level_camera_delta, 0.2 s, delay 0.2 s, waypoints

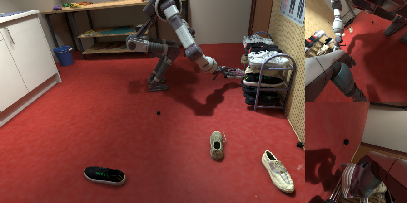R 726 965 2029, 92 38 -13, 14 -1 99, 57, tips 20 20 153, 30 97 154, 6 97 155. L 395 860 2484, 10 99 1, -5 0 100, 108, tips 22 6 154, 30 -122 155, 6 -122 154. Base. Camera 1109, -6 51 86, 99 11 0

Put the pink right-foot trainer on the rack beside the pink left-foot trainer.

R587501483500501507486t502526495i499482497m500492497 L499500500500500500499i500500500m500500500 B500500500
